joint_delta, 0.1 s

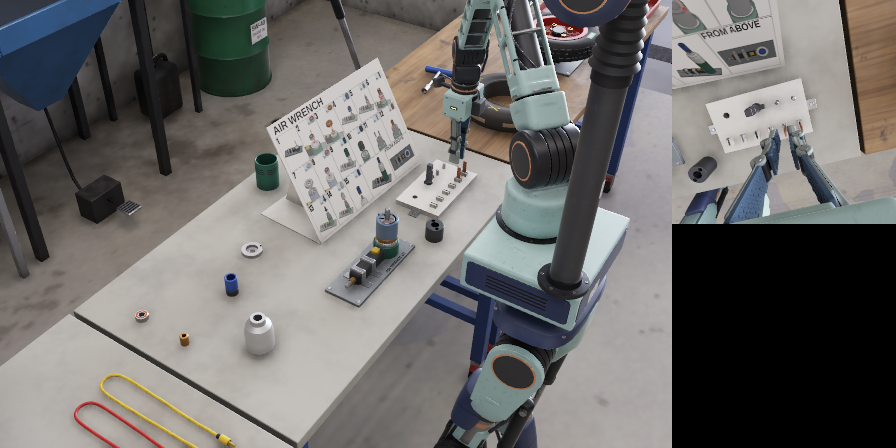R joints 39 40 -9 109 11 32 -55, 358 -337 918, 0 0 -100, 0 -100 0, 16. Torso joints 447. Base. Camera -330 1188 2029, 44 -64 -63, -83 -56 -1

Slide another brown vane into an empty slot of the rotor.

R500502500500500497500500 B500500500
